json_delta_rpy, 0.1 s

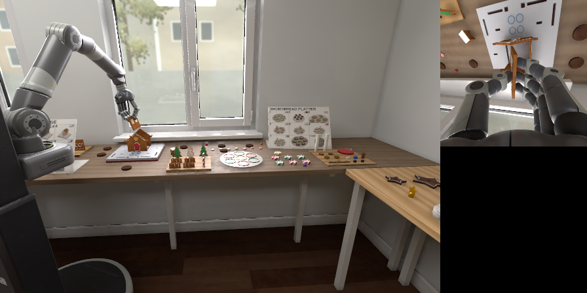R 662 24 238, 8 -19 -98, -20 96 -21, 1, tips 0 -13 176, 30 11 178, 0 11 178, -30 12 178. Base. Camera -480 -961 505, 90 31 -32, 32 -95 -1

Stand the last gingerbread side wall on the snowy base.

{"arm": {"position": {"x": 5.4, "y": -13.7, "z": -9.5}, "rotation": {"roll": -0.8, "pitch": 0.6, "yaw": 2.9}, "grip": 0.00}}
